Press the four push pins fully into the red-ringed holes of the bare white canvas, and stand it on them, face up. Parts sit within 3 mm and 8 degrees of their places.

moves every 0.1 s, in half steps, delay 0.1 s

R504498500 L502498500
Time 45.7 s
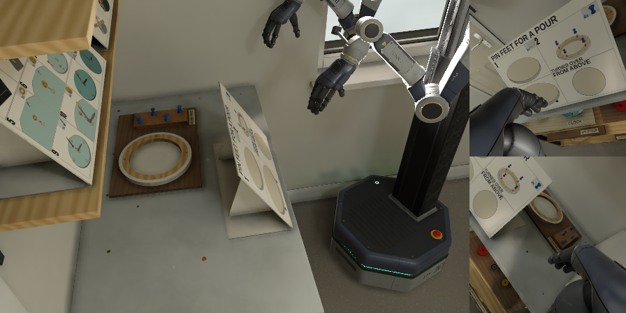C544 R531705616500600500414500449096t515488623i521606624m504606625r487607622l472604602e601711638 L557710531500600500586500551096t515512623i521394624m504394625r487393622l472396602e634711524

B503501500
L504500498 B512503500
R500500496 B524506500
B535510501
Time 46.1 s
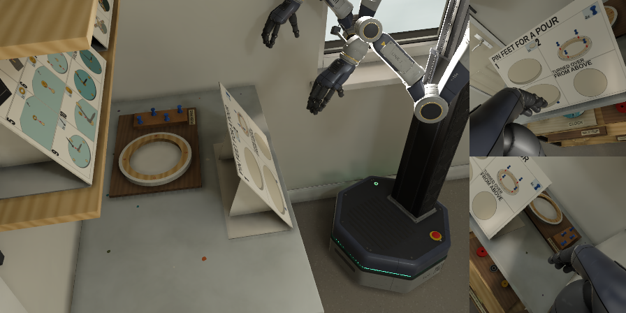C544 R530704615500600500414500449096t515488623i521606624m504606625r487607622l472604602e599711637 L556709529500600500586500551096t515512623i521394624m504394625r487393622l472396602e632711522

B544512501
B550514501
B553514500
B553514500
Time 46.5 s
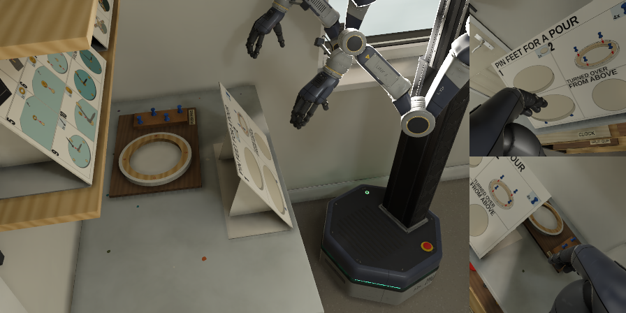C544 R514705598500600500414500449096t515488623i521606624m504606625r487607622l472604602e586711623 L540710513500600500586500551096t515512623i521394624m504394625r487393622l472396602e620711508

B550514501
B545512501
B537510501
B528507500
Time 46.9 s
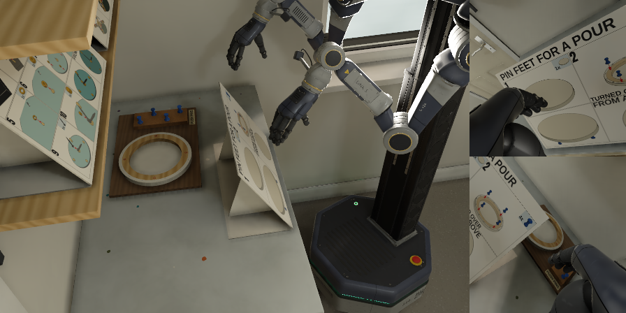C544 R498705582501600500414501449096t515488623i521606624m504606625r487607622l472604602e570711607 L525710497500600500586500551096t515512623i521394624m504394625r487393622l472396602e604711492

B516504500
hold
hold
hold
